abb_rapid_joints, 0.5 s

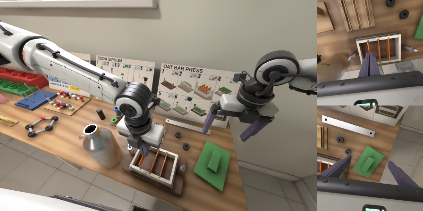R joints 109 44 -103 111 -77 85 -115, 421 -180 146, 0 0 -100, 0 -100 0, 128. L joints 116 31 -115 130 101 -68 84, 311 104 97, 0 0 -100, -15 -99 0, 2. Torso joints 327. Base. Head 12 43. Camera 151 17 502, 72 15 -68, 21 -98 0
T_ROB_R: MoveAbsJ [108.8,44.1,-103.0,110.8,-77.3,85.5,-115.2], vmax, fine, tool0;
T_ROB_R: g_MoveTo 128.0;
T_ROB_L: MoveAbsJ [116.1,30.6,-115.0,129.9,101.1,-67.9,83.6], vmax, fine, tool0;
T_ROB_L: g_MoveTo 1.7;
Set_torso [327.4];
Set_base [0.0,0.0,0.0];
Set_head [12.1,43.0];

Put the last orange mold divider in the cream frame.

T_ROB_L: MoveAbsJ [115.7,30.3,-117.3,134.6,92.1,-65.1,91.0], vmax, fine, tool0;
T_ROB_L: g_MoveTo 0.0;
